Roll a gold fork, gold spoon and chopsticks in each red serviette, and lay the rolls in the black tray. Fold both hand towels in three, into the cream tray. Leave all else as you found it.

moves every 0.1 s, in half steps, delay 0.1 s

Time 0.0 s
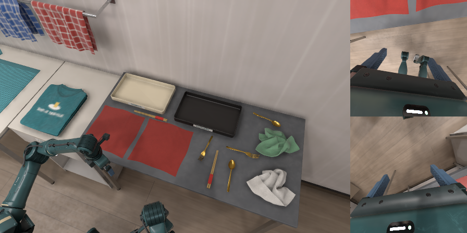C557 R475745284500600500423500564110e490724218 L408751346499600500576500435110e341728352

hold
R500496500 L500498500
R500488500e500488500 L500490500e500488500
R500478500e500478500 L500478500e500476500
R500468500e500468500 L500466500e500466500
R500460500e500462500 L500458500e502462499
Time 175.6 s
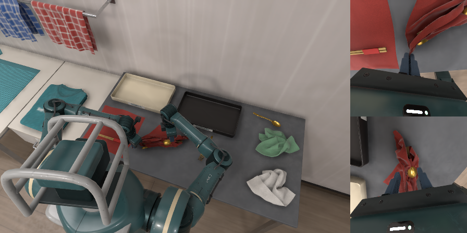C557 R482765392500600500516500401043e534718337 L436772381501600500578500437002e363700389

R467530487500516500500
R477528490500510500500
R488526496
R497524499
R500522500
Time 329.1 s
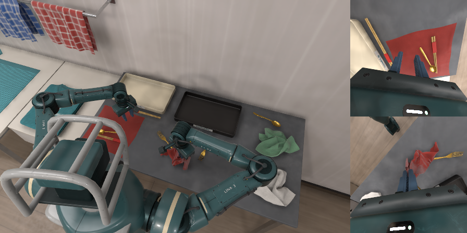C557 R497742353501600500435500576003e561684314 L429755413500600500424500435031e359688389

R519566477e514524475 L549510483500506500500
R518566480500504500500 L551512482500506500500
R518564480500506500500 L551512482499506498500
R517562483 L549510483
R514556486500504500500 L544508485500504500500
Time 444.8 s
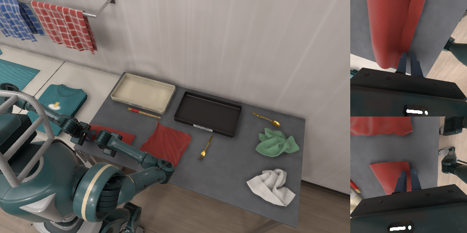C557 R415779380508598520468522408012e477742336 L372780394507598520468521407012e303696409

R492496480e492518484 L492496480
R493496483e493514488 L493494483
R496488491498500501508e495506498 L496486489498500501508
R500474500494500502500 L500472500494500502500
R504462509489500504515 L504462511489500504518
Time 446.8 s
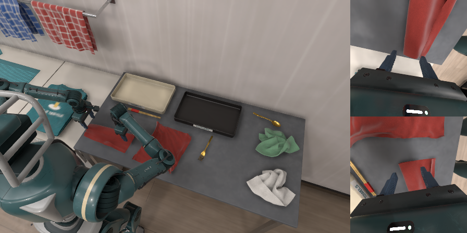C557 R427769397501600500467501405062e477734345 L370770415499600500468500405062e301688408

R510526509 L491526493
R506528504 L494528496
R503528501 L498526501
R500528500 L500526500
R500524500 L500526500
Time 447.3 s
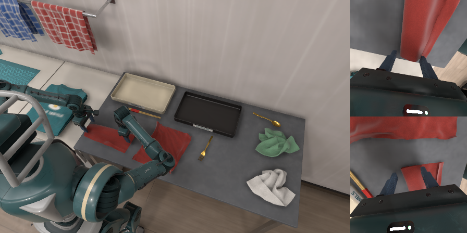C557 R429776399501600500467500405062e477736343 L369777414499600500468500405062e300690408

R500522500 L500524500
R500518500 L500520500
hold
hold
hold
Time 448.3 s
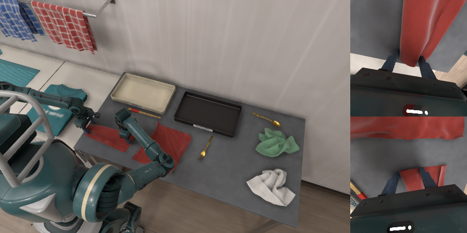C557 R429780399500600500467500405057e477737342 L369781414500600500468500405056e301693408

hold
R500502500500500500497 L500500500500500500497
hold
R501502502500500500497
L501500502500500500497
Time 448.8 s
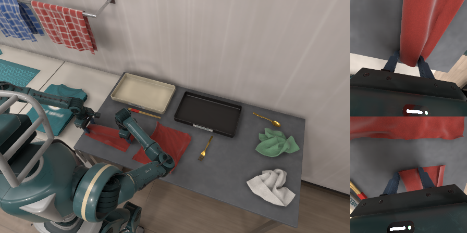C557 R429780399500600500467500405048e477737342 L369781414500600500468500405050e301693408

R500502500502502499497
L500500500500500500497
R500502500500500500497
L500502500500500500497
R501502502500500500497
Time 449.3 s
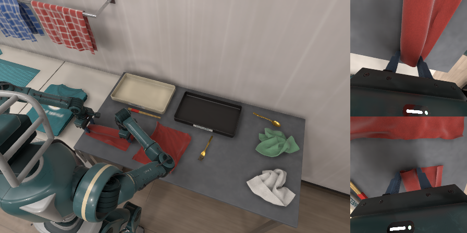C557 R429780399501600500467500406042e477737342 L369781414500600500468500405041e301693408

L500500500500500500497
hold
hold
R500502500500500500497 L501500502500500500497
hold
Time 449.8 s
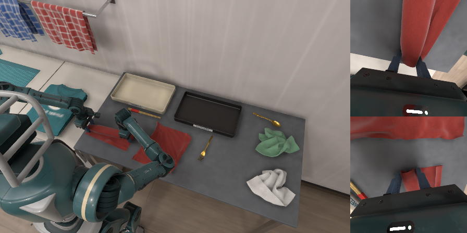C557 R429780399500600500467500406036e477737342 L369781414500600500468500405035e301693408

R500502500502500499497 L500500500500500500497
hold
R501502502500500500497 L500500500500500500497
hold
hold
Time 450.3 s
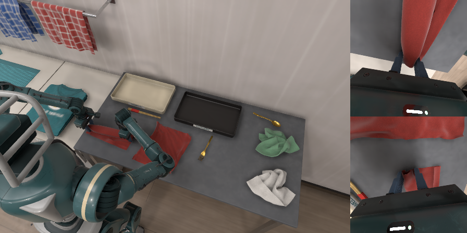C557 R429780399500600500467500406031e477737342 L369781414500600500468500405029e301693408

R500502500
R500502500500500500497 L500502500500500500497
hold
R500502500500500500497 L500500500500500500497
hold
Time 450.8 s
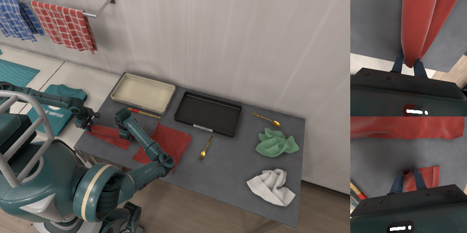C557 R429780399500600500467500406025e477737342 L369781414500600500468500405023e301693408

R500502500502500499497
hold
hold
hold
R501502502500500500497 L500500500500500500497
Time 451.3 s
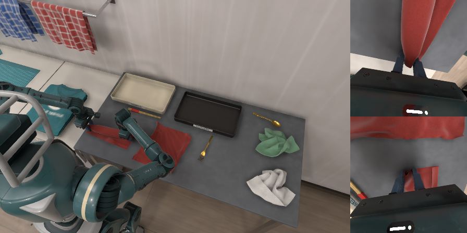C557 R429780399501600501467501406022e477737342 L369781414500600500468500405023e301693408

hold
R501502502500500500497 L500500500500500500497
hold
R500502500500500500497 L499502503500500500497
hold
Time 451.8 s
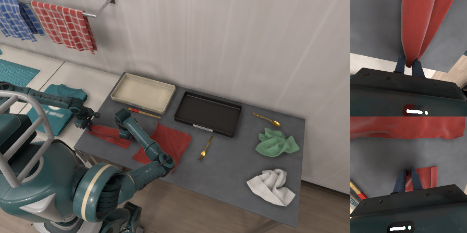C557 R429780399500600501467501405014e477737342 L369781414500600500468500405014e301693408

L500500500
hold
R500502500500500500497 L500500500500500500497
hold
R500502500500500500497 L500500500500500500497
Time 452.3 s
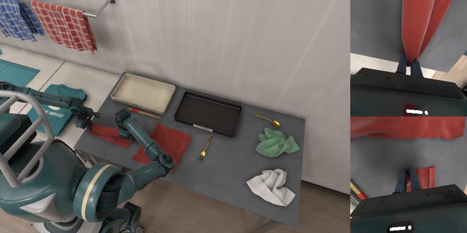C557 R428780399500600501467501405011e477737342 L369781414500600500468500405011e301693408

hold
L500500500500500500497
hold
hold
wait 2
L500502500500500500508
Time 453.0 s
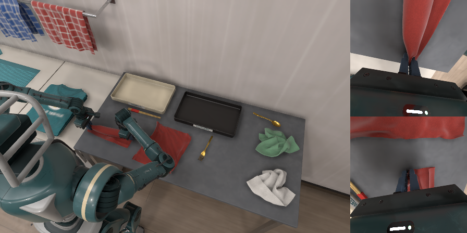C557 R428780399500600500467501405008e477737342 L369781414500600500468500405005e301693408

hold
hold
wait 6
R501500502 L500498500
R501496502 L500496500
R498494501 L503494501
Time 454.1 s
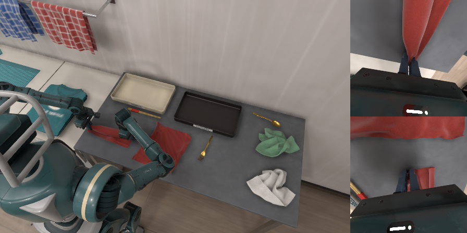C557 R428780399500600500467501405008e477737342 L369781414500600500468500405005e301693408

R498492501 L503492501
R498490501 L502492499
R498490501 L502490499
R497488499 L501488502
R499484498 L501486502
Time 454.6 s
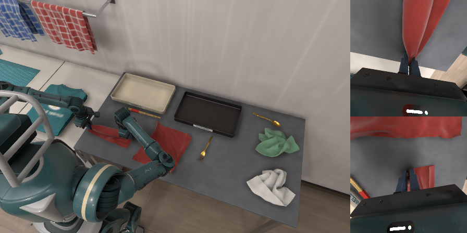C557 R428778399500600501467501405008e477737343 L369779414500600500468500405005e301692408

R499480498 L503482503
R499478498 L504478505
R499478498 L502476506
R497480499 L502478506e501482502
R497482499 L504482505
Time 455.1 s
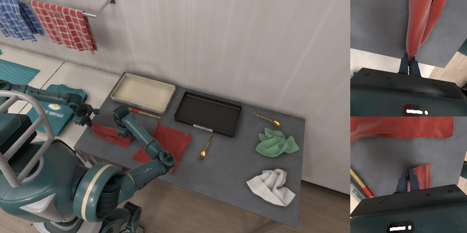C557 R428773398500600501467501405008e477735344 L370774415500600500468500405005e300690408

R499484498 L503486503
L501492502
hold
hold
hold
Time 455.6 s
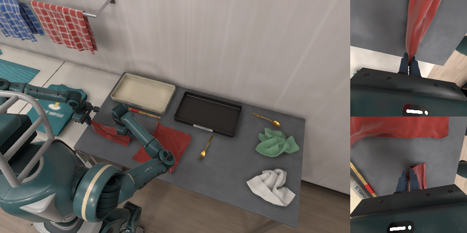C557 R428770398500600501467501405008e477735345 L370771416500600500468500405005e301688408

hold
hold
hold
hold
hold
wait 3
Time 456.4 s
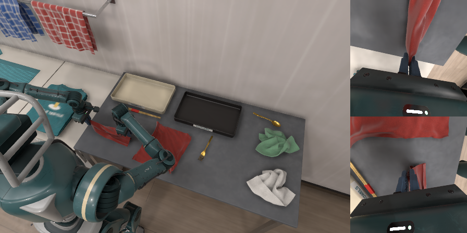C557 R428770398500600501467501405008e477735345 L370771416500600500468500405005e301688408

hold
hold
hold
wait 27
R502486506502502499500 L502486506
R504472511504502499500 L504472511502500499500
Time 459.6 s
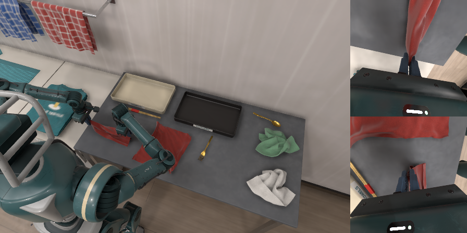C557 R428770398500600501467501405008e477734345 L370771416500600500468500405005e301687408

R504462516504500499500 L505462517504500499500
R504458516504500499500e507470519 L507458519506500498500
R507454517506500498500e517456521 L507456519506500498500
R509454518506500498500e519452521 L507456519506500498500
R507456517506500498500e516454519 L507458519506500498500
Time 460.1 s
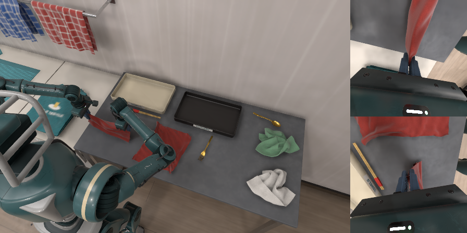C557 R429760402502600505467505406008e479728349 L372761420501600504468504405005e300683408

R504460516504500499500e514454518 L507460517
R505466513504500499500e511462513 L504466516504500499500
R504472511e508470510 L505472513504500499500
R502486506 L502486506
hold
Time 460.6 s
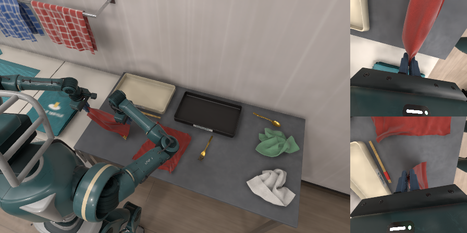C557 R430750406503600508467509406008e482717353 L373751425503600508468508406005e300679407

R500500500
hold
hold
B500498500
B501496500
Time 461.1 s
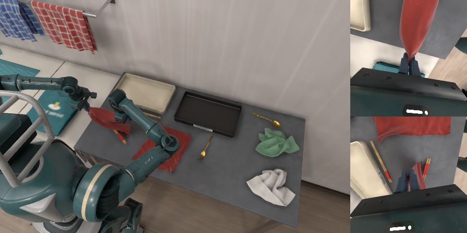C557 R430749406503600508467509406008e482716353 L373751425503600508468508406005e300679407

B502493500
B502490500
B502487500
B503484500
B504481500
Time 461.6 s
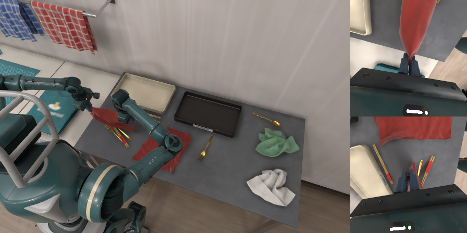C557 R435749406503600508467509406008e486716353 L378751424503600508468508406005e304679406

B505479500
B505476500
B505474500
B506472500
B506469501
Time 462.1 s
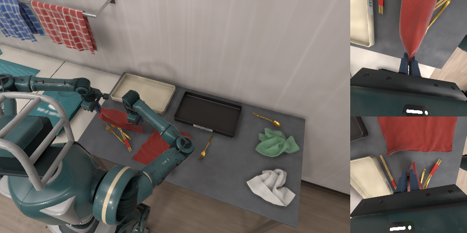C557 R448749404503600508467509406008e502716351 L391751422503600508468508406005e319679405

B506467501
B507466500
B508465500
B508464500
B507463500
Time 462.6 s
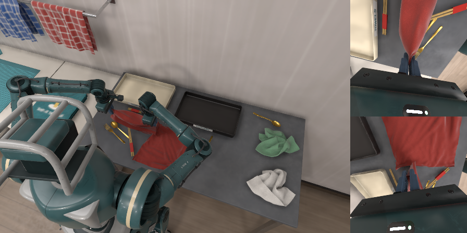C557 R467749401503600508467509406008e521716349 L410751420503600508468508406005e338679402

B507461500
B508461500
B508461500
B508461501
B508461501
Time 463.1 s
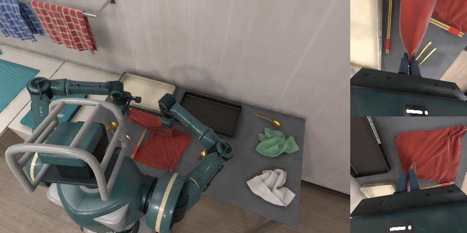C557 R486749399503600508467509406008e538716346 L430751417503600508468508406005e356679400

B508462500
B508462500
B508463500
B507464500
B507465500
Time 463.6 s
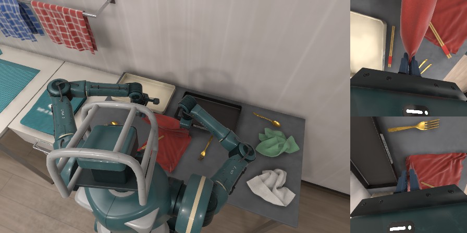C557 R508749396503600508467509406008e560716344 L451751415502600508468508406005e377679397

B507467500
B507468500
B506470500
B505473501
B505475501
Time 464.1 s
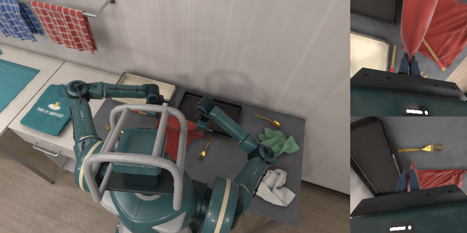C557 R527749394503600508467509406008e581716341 L470751412502600508468508406005e398679394

B505478500
B504480500
B503483500
B503485500
B503488500
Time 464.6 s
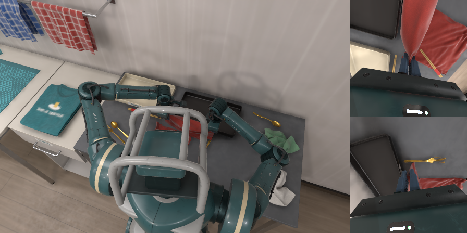C557 R538749392503600508468509406008e591716340 L481751410502600508468508406005e409679392

B502491500
B501494500
hold
hold
hold
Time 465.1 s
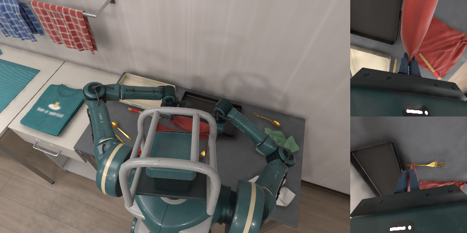C557 R542749392503600508468509406008e594716339 L485751410502600508468508406005e411679392

hold
hold
hold
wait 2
R503474492498500501497e512472504 L504476494498500501492
R505446485496500501500e524440506 L509450486496500501500
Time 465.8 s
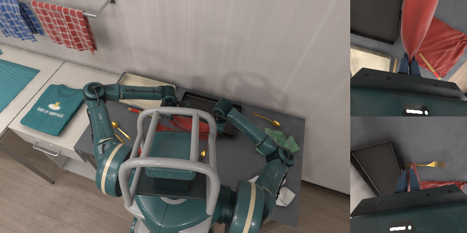C557 R542749391503600508468509406008e594716339 L485751410502600508468508406005e411679392

R508426482494500502500e526418507 L512434480494500502500
R508420477493500503500e527408502 L513428480493500503500
R508416477491500504497e525402497 L513424480493500503500
R511412479493500503500e520400492 L517422478493500503500
R512412482494500502500e514398486 L520422479
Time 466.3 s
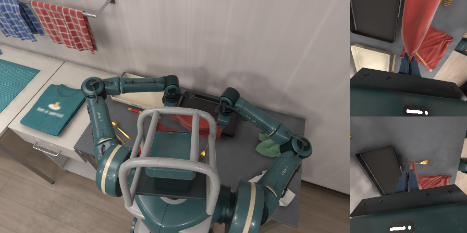C557 R544728386501600502468503405006e601695340 L489731405500600502468502405004e414671392

R516416485496500501500e513402478 L524426484496500501500
R520416490496494501500e507408474 L535430484
R523416493498488501500e503410469 L545430482
R525418492500480500500e500418468 L555430481
R524420490500474500500e498430468 L558432479500502500500
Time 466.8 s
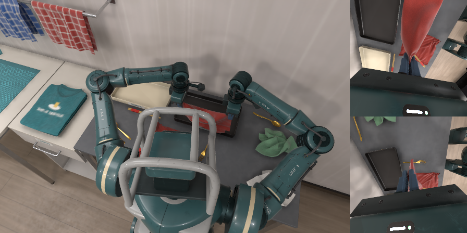C557 R549705383500600500474500403006e603668334 L498711400499600500468500405004e422662391

R520432492500474500500e496446474 L553444481
R517446495500476500500e496460478 L542458486
R510470498e497476486 L524474490
R502490499500496500500
hold
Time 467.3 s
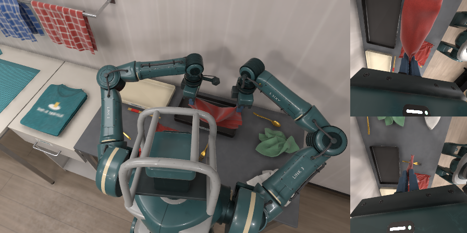C557 R554691381500600500492500400006e603655327 L509699396499600500467500406004e435654390

hold
hold
hold
L500500500500500500515
L500500500500500500509
hold
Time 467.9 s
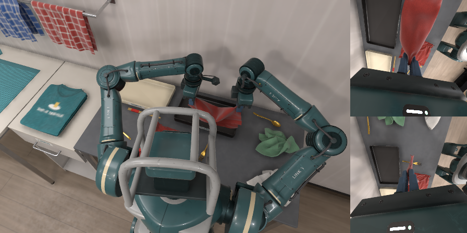C557 R553691381500600500493500400006e603655327 L509700396499600500467500405013e434654390

hold
hold
hold
L500500500500500500512
hold
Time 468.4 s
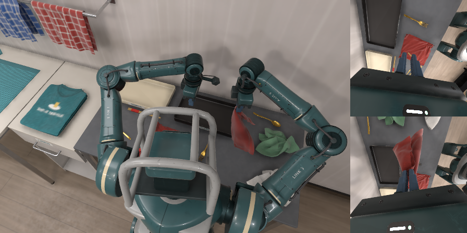C557 R553691381500600500493500400006e603655327 L509700396499600500467500405013e435654390

hold
hold
L501500502500500500505
hold
hold
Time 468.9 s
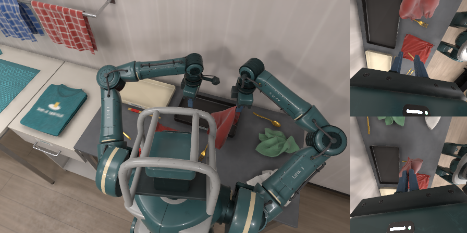C557 R553691381500600500493500400006e603655327 L509700397499600500467500405030e435654390

hold
L488500503
L468500511
R500500500 L451500517
L443500520
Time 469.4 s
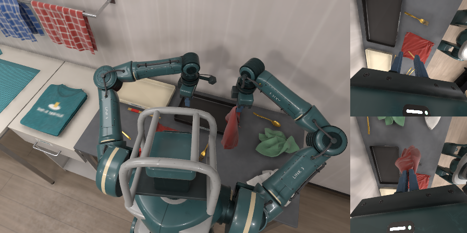C557 R554691381500600500493500400006e603655327 L504700398499600500467500405030e432655390

L456500515
L479500506
L496500501500500500500
hold
hold
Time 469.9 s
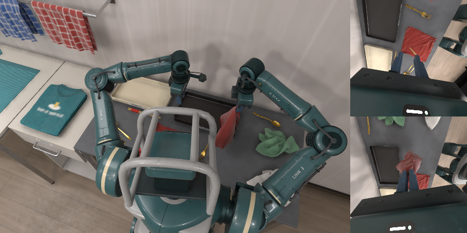C557 R554691381500600500493500400006e603655327 L497700401500600500467500405030e423657390

B497498500
B487493500
B472486500
B461480499
B456478499
